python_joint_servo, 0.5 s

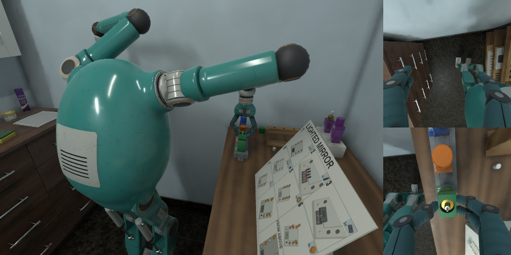R joints 75 109 -80 129 94 -67 119, 311 -402 112, -1 0 -100, 16 -99 0, 29, tips 0 -23 145, 12 23 146, -12 23 146. L joints 153 -9 115 132 -126 -82 7, 283 330 319, 0 0 -100, 0 -100 0, 126, tips 0 75 145, 12 -74 147, -12 -74 147. Torso joints 468. Base. Camera -533 -555 559, 80 39 -45, 43 -90 -3
right.servo_j([1.311, 1.900, -1.388, 2.259, 1.644, -1.169, 2.077])
right.gripper.move(0.029)
right.move_thumb(0.000, -0.023, 0.145)
right.move_index(0.012, 0.023, 0.146)
right.move_middle(-0.012, 0.023, 0.146)
left.servo_j([2.678, -0.164, 2.007, 2.301, -2.202, -1.426, 0.124])
left.gripper.move(0.126)
left.move_thumb(0.000, 0.075, 0.145)
left.move_index(0.012, -0.074, 0.147)
left.move_middle(-0.012, -0.074, 0.147)
torso.move(0.468)
base.move(0.000, 0.000, 0.000)

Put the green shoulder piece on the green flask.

right.servo_j([1.295, 1.888, -1.398, 2.255, 1.622, -1.149, 2.085])
right.gripper.move(0.014)
right.move_thumb(0.000, -0.011, 0.141)
right.move_index(0.012, 0.013, 0.144)
right.move_middle(-0.012, 0.014, 0.143)
